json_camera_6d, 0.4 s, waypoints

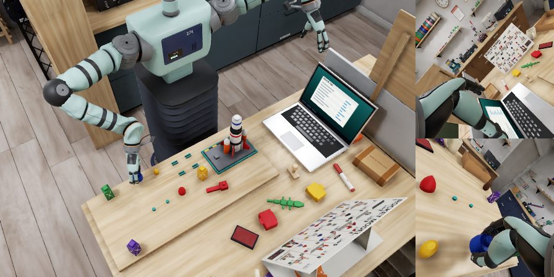R -279 151 1381, 2 62 78, -9 78 -62, 32, tips 13 17 104, 18 63 105, 3 61 105. L 381 -350 1272, 2 60 80, -56 -66 50, 81, tips 13 10 103, 18 -89 104, 3 -90 105. Base. Camera 1254, -2 -60 -80
{"right": {"position": [-0.279, 0.151, 1.381], "rotation": [0.996, 0.059, -0.067, -0.087, 0.779, -0.621], "gripper": 0.032, "thumb": [0.013, 0.017, 0.104], "index": [0.018, 0.063, 0.105], "middle": [0.003, 0.061, 0.105]}, "left": {"position": [0.381, -0.350, 1.272], "rotation": [-0.827, 0.460, -0.323, -0.562, -0.656, 0.504], "gripper": 0.081, "thumb": [0.013, 0.010, 0.103], "index": [0.018, -0.089, 0.104], "middle": [0.003, -0.090, 0.105]}, "base": [0.000, 0.000, 0.000]}

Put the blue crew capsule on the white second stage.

{"right": {"position": [-0.187, 0.083, 1.351], "rotation": [0.971, -0.200, 0.132, 0.239, 0.754, -0.612], "gripper": 0.017, "thumb": [0.014, 0.033, 0.101], "index": [0.018, 0.052, 0.103], "middle": [0.004, 0.054, 0.103]}, "left": {"position": [0.382, -0.350, 1.272], "rotation": [-0.827, 0.460, -0.323, -0.562, -0.657, 0.504], "gripper": 0.081, "thumb": [0.013, 0.010, 0.103], "index": [0.018, -0.089, 0.104], "middle": [0.003, -0.090, 0.105]}, "base": [0.000, 0.000, 0.000]}
